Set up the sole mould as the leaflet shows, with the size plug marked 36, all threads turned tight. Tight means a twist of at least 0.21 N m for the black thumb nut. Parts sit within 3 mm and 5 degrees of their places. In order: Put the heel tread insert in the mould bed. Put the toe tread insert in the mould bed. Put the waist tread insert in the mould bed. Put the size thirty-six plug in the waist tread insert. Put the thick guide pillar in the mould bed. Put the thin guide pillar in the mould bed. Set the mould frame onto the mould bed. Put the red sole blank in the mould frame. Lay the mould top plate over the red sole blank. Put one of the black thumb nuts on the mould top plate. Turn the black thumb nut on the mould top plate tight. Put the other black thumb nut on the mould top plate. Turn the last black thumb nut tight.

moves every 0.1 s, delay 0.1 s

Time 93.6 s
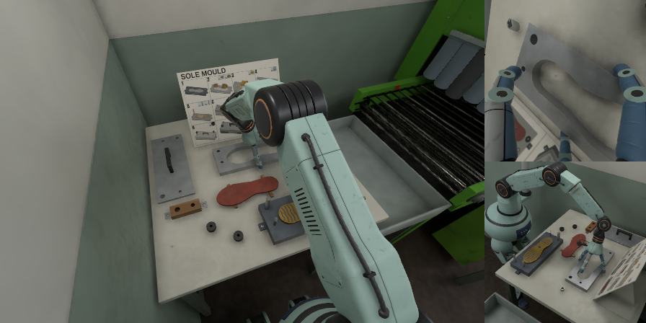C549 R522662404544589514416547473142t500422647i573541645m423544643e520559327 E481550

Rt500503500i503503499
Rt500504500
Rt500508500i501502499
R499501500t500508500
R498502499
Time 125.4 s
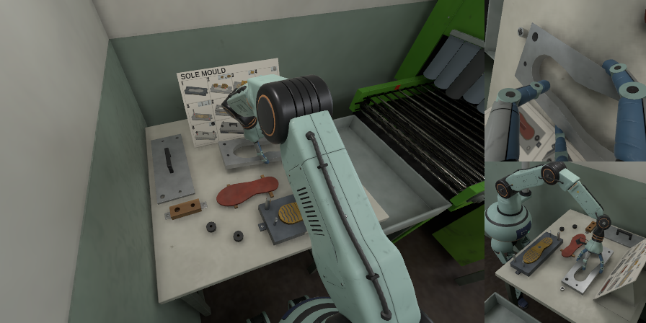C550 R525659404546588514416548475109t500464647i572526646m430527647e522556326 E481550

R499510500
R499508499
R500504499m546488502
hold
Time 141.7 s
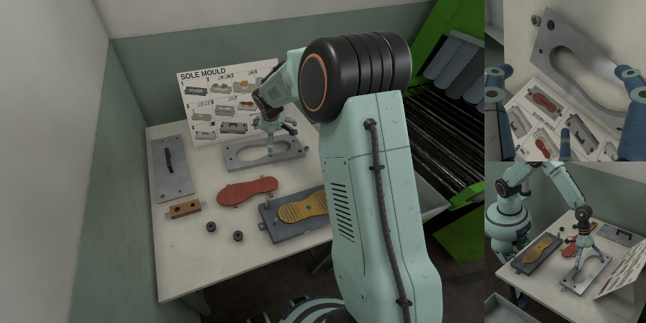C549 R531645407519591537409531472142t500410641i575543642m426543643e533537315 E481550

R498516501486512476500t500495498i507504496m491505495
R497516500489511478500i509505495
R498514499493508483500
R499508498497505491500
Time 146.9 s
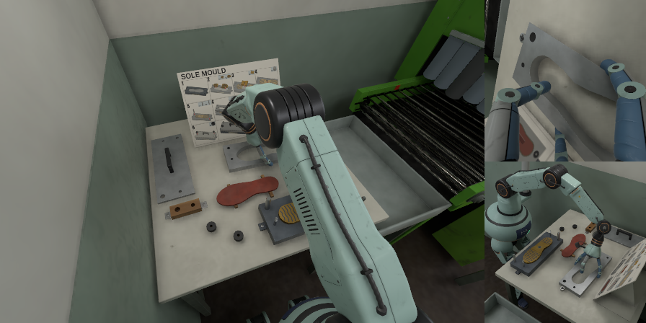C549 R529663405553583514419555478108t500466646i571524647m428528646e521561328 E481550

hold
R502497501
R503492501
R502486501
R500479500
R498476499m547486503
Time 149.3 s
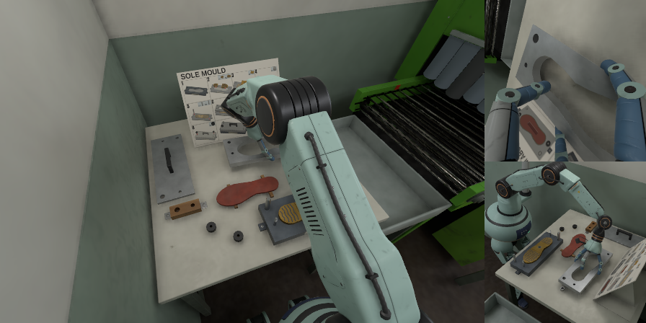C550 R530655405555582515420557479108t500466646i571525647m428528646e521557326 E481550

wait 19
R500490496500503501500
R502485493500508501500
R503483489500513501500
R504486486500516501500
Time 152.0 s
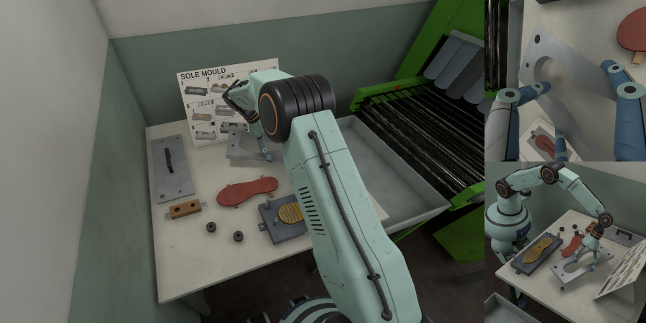C550 R533648395557582494419557509108t500466646i571525647m428528646e523556326 E481550

R505490484500518501500
R505490484500518501500
R505491484500518501500
R506491484500518501500
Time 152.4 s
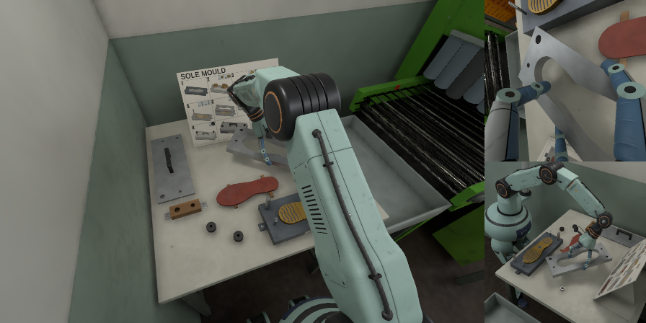C550 R536646388554582479424557531108t500466646i571525647m428528646e525555326 E481550

R506491484500518501500
R506491485500518501500
R506491485500517501500
R506490485501518501500
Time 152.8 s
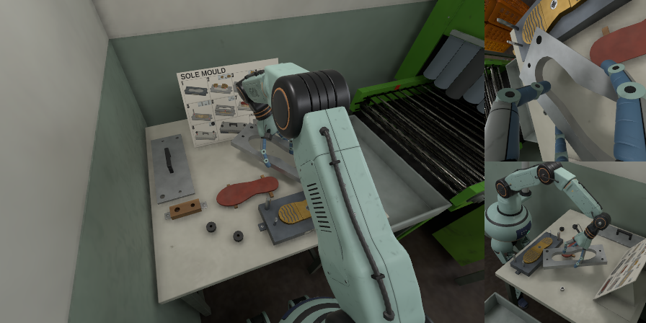C550 R538644381546582466435557550108t500466646i571525647m428528646e529553326 E481550

R505490485501518500500
R505490485500517501500
R506491485500518501500
R506490486500518501500
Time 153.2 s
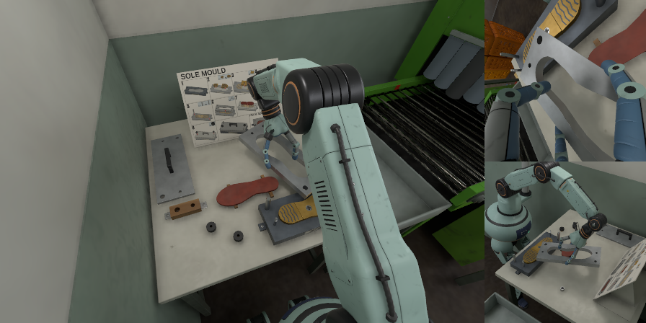C550 R541642374536582455451558566108t500466646i571525647m428528647e533551325 E481550

R506491486500518501500
R505491486500518501500
R506490486500518500500
R506490486501518500500
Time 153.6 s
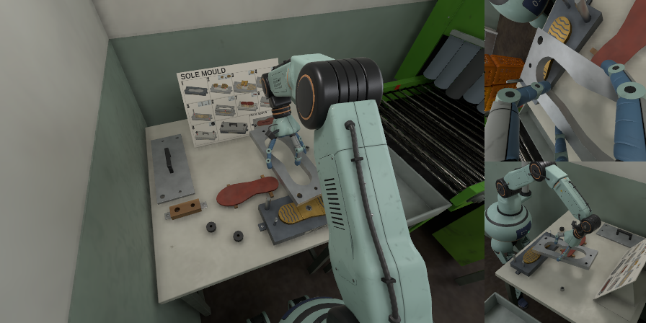C550 R543639368523581446470558576108t500466646i571525647m428528647e538547324 E481550

R506490486501518501500
R506490486501517501500
R506490486500517501500
R506491487500518501500
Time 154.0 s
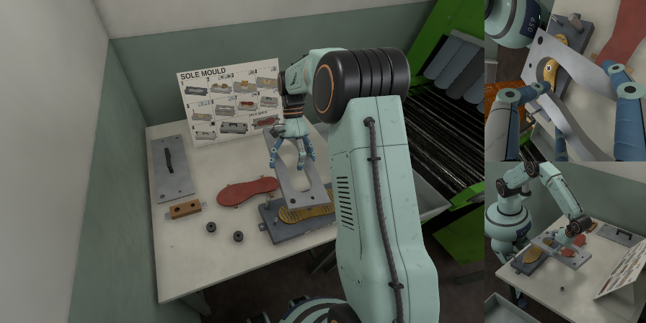C550 R545637361507581442491558581108t500466646i571525647m428528646e543542321 E481550

R506491487501518500500
R506491486501518500500
R506491487501517500500
R506491487501518500500
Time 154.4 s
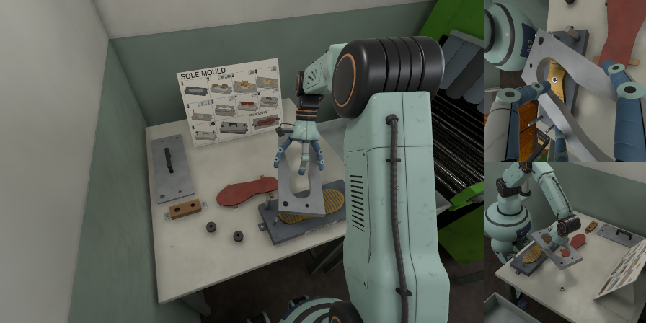C550 R547635355491581442513559580108t500466646i570525647m428528646e548537317 E481550

R506491487501518500500
R506491487501517500500
R505492487500517500500
R505493488500518500500
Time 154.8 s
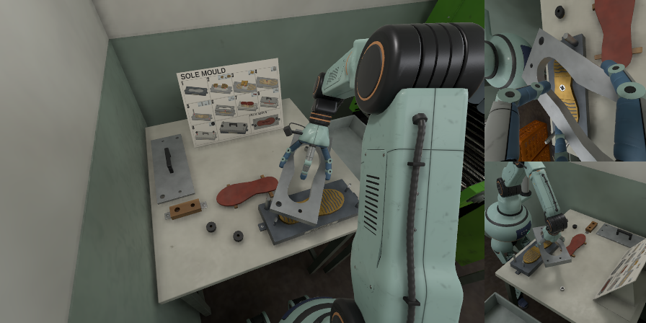C550 R549633349476581446534559573108t500466646i570525647m428528646e553532312 E481550

R506493488501518500500
R506493488501517500500
R505493488501517499500
R504494488501517499500
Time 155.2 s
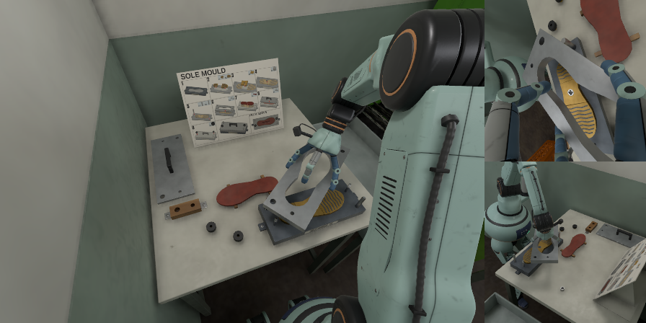C550 R550632344463581454552559562108t500466646i570525647m428528646e557527306 E481550

R505494488501517499500
R505494488500517500500
R505495488500518500500
R505497488501518499500
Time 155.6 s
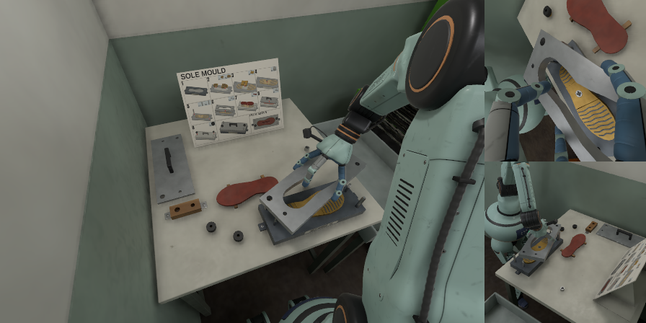C550 R552631339451580466566560545108t500466646i570525647m428528646e559522299 E481550

R505499488501517499500
R504501488500516499500
R503505491500512498500
R503507495500508498500
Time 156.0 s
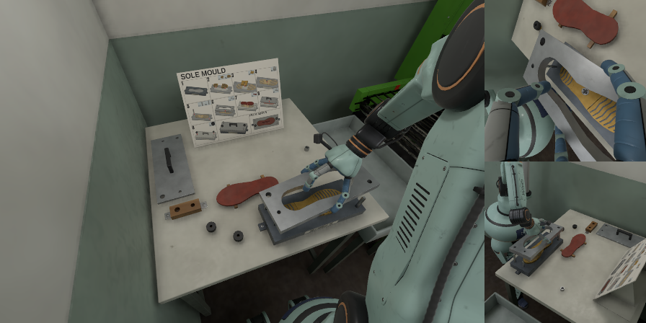C549 R553634335445581478575559529108t500466646i570525647m428528646e560520295 E481550

R502503498
hold
R501496500501500499500i452487502
hold
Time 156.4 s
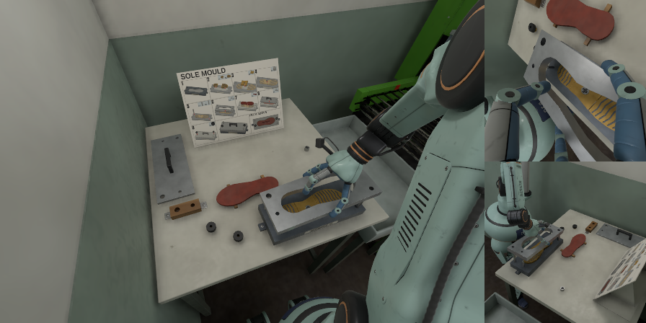C550 R553636334445581479577559526108t500466646i570525647m428528646e561520295 E481550

hold
hold
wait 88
R502496500499500502500
R503496501498500505500
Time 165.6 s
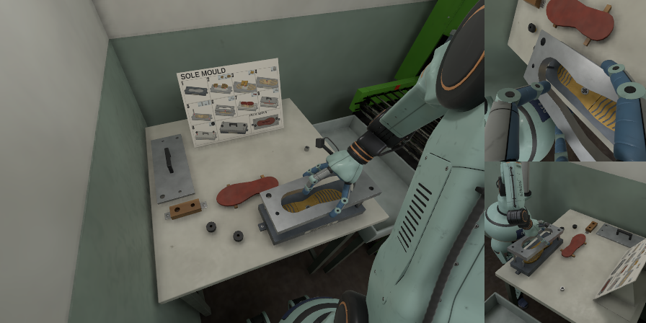C550 R553636334444581480576559526108t500466646i570525647m428528646e562520295 E481550

R504497502498500506500
R503497501499500506500
R502497500499500504500
hold
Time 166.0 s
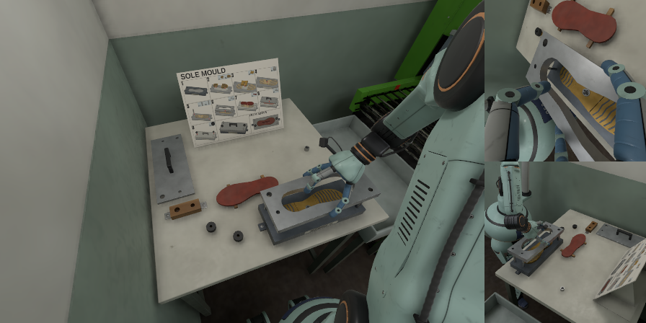C550 R554636335437575478571567524108t500466646i570526647m428528646e564523298 E481550

hold
hold
hold
hold
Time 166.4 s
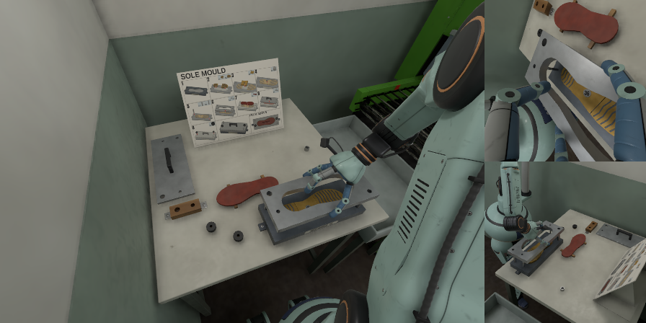C550 R554636335436573477569568524108t500466646i570526647m428528646e565523299 E481550

hold
hold
hold
hold
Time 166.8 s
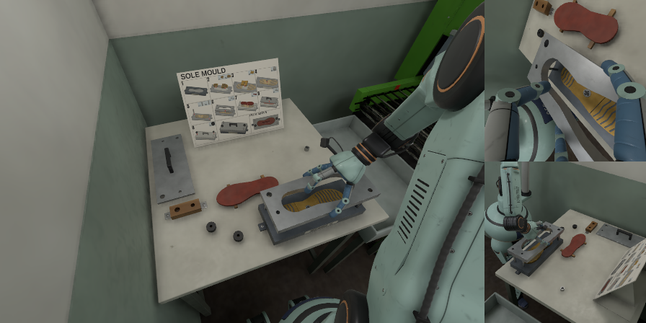C550 R554636335436573477570568524108t500466646i570526647m428528646e565523299 E481550

hold
hold
hold
hold
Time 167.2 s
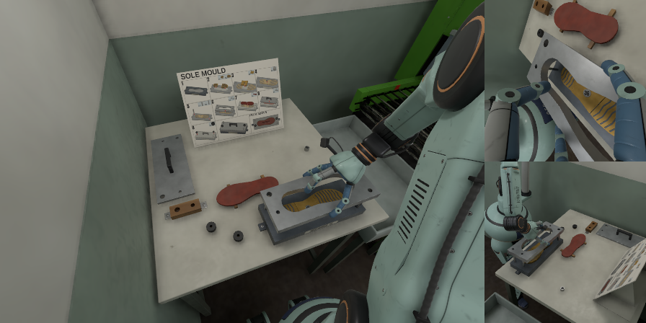C550 R554636335436573477570568524108t500466646i570526647m428528646e565523299 E481550

hold
hold
hold
hold
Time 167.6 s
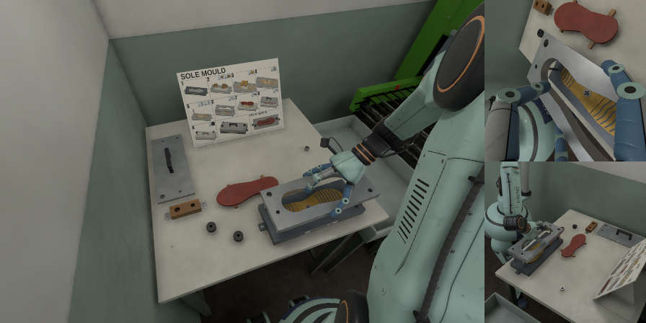C550 R554636335436573477570568524108t500466646i570526647m428528646e565523299 E481550

hold
hold
hold
hold
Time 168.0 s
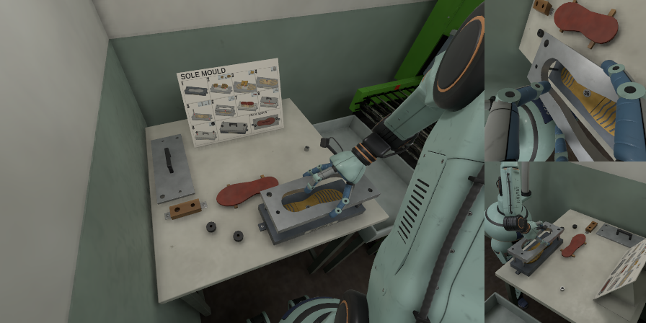C550 R554636335436573477570568524108t500466646i570526647m428528646e565523299 E481550

hold
hold
hold
hold
hold
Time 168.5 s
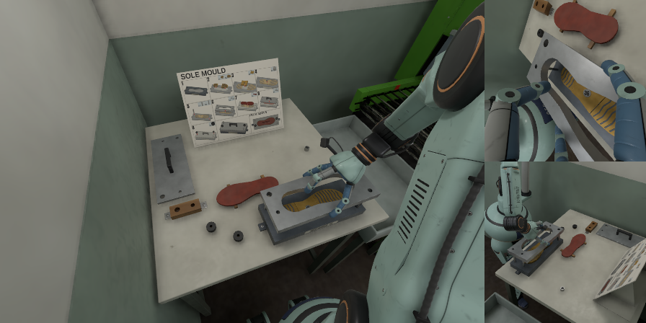C550 R554636335436573477570568524108t500466646i570526647m428528646e565523299 E481550

hold
hold
hold
hold
hold
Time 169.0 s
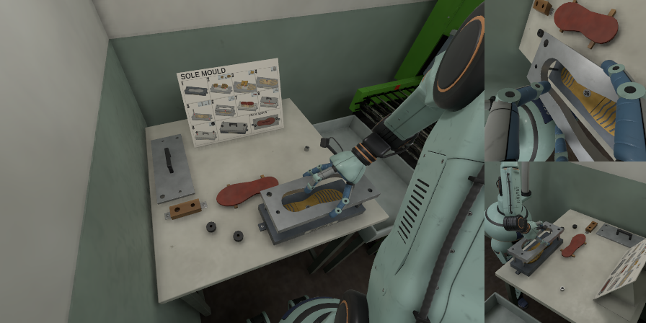C550 R554636335436573477570568524108t500466646i570526647m428528646e565523299 E481550

hold
hold
hold
hold
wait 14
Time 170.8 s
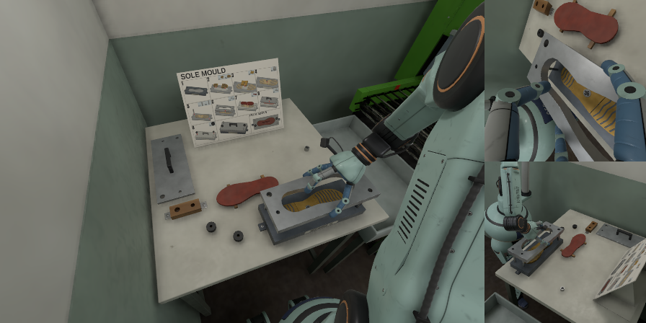C550 R554636335436573477570568524108t500466646i570526647m428528646e565523299 E481550

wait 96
R501501500500500501500
R502505501499500504500
R502506501
R502504500
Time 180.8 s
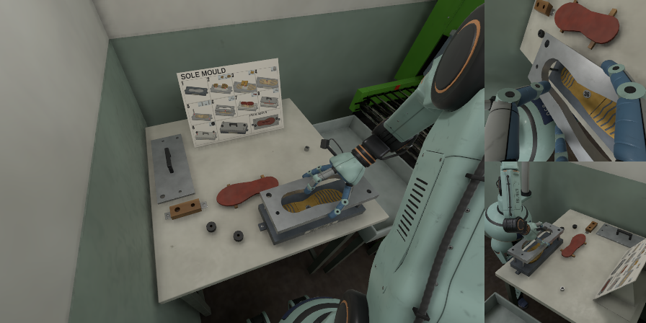C550 R554638335433570476567571523108t500466646i570526647m428528646e568526303 E481550

R500504499500500499500
R500505499
R501506500
R502507500
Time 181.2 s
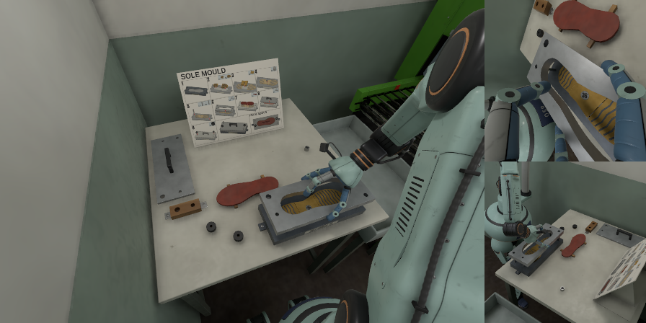C550 R554642335433570476567571523108t500466646i570526647m428528646e569528305 E481550

R501509500
R501510500
R501510500
R501509500
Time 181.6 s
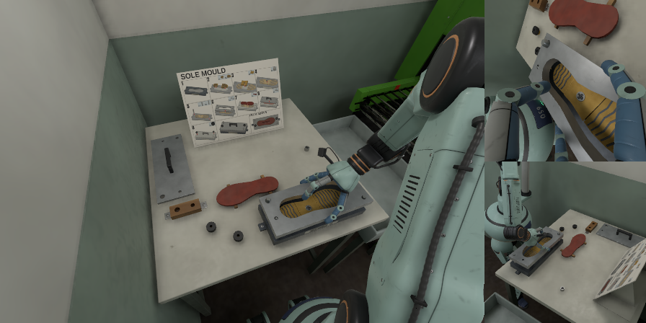C550 R554647335433570476566571523108t500466646i570526647m428528646e570531308 E481550

R501507500
R501507500
R501507500
R501505500
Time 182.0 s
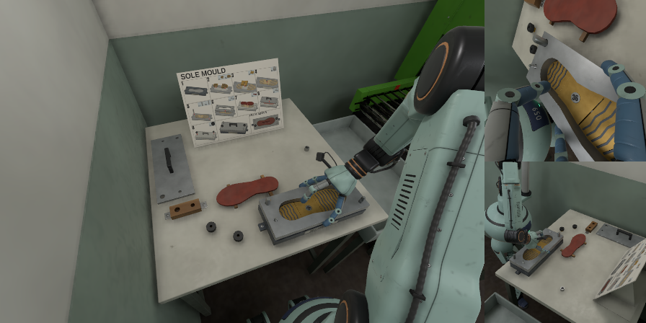C550 R554652335433570476567571523108t500466646i570526647m428528646e571534311 E481550

hold
R501500500
hold
hold
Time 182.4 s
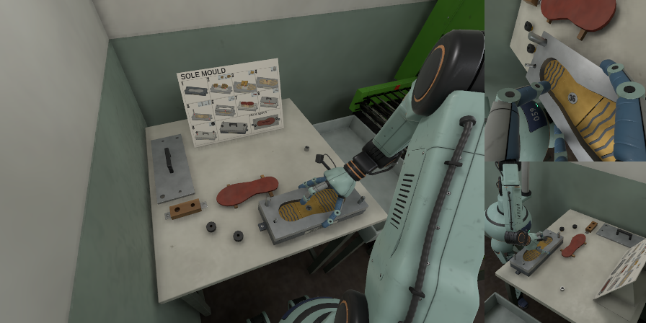C549 R554653335434571476567571523107t500466646i570523648m428525647e571534311 E481550

R500499500
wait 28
R499498500t500498501i455485502m544484503
R498497499t500480503i470494504m529493505
R497496499t500452497i500511499m501509499
R497495499t500440486i519523487m483521488
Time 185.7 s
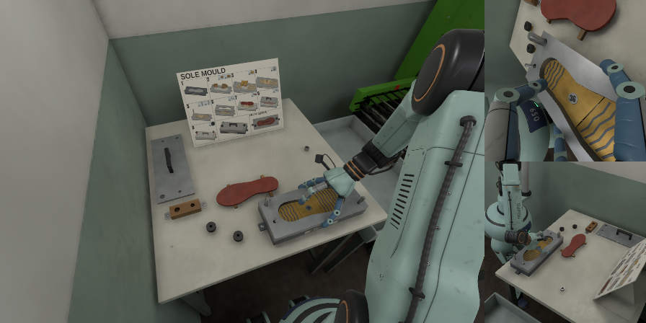C550 R553653335433571476567571523124t500444649i571526647m427528646e571534311 E481550

R498496499t500455484i523524483m479522484
R499498500t500476488i519522483m482522484
R499499500i507510493m493510493
R499498500t500495497i500503499m500503499
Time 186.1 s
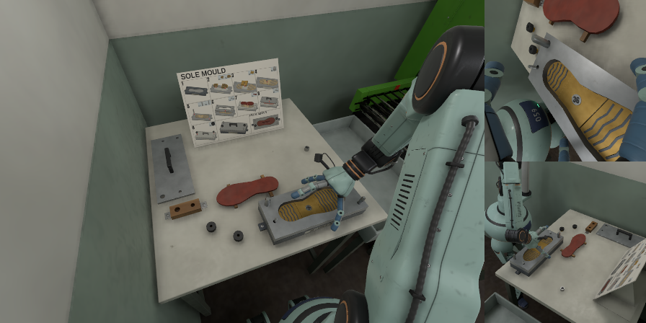C549 R553652335434571476567571523142t500398634i590552633m410552632e570533310 E481550

R499498500t500500498
R499499500t500500498
Rt500500499
R499498500
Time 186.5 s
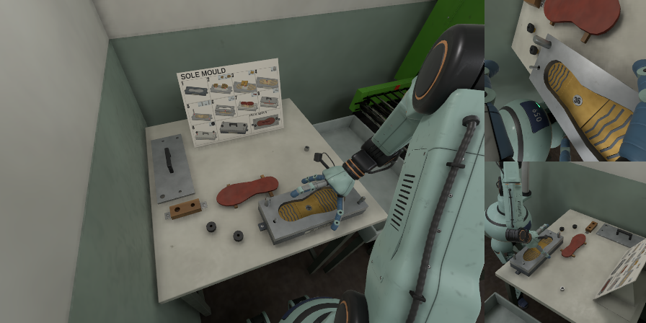C549 R552651335434571476567570523142t500397632i590552633m410552633e570532310 E481550

R500491499
R500484499
R500481500
R500482500
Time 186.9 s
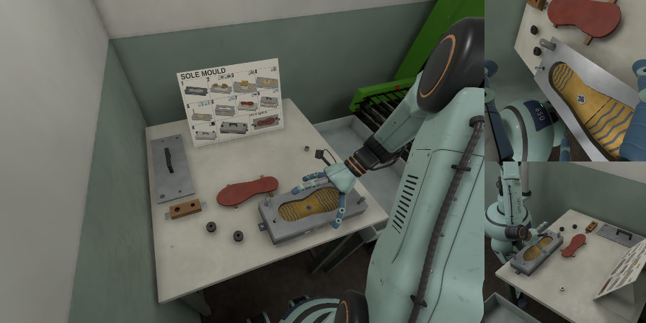C549 R552645334434571476567570523142t500397631i590552633m410552633e568529306 E481550

R500489500
hold
hold
hold
Rt500501501i499499501m501500501
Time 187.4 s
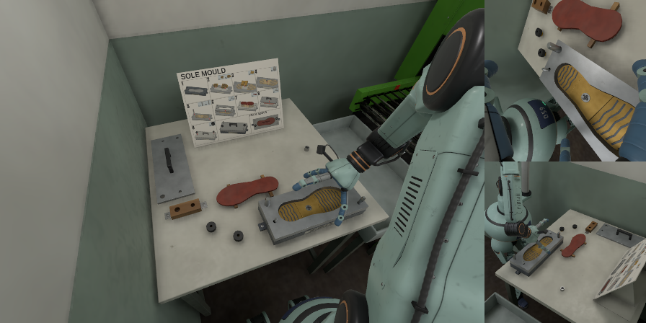C549 R552642334434571476567570523142t500397632i590552633m410552633e567527304 E481550

Rt500505506i495497505m505497505
Rt500513511i488493510m512493510
Rt500518513i484491512m516491512
Rt500516509i486492509m514492509
hold
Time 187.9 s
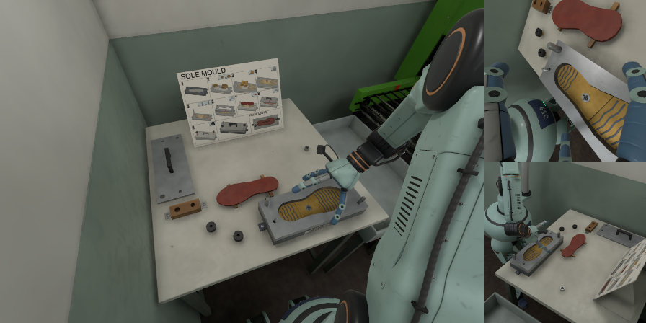C549 R552642334434571476567570523142t500409642i580546641m420546641e567527304 E481550

hold
Ri498499501
hold
R498496501502499499500t500511500i488493501m511493501
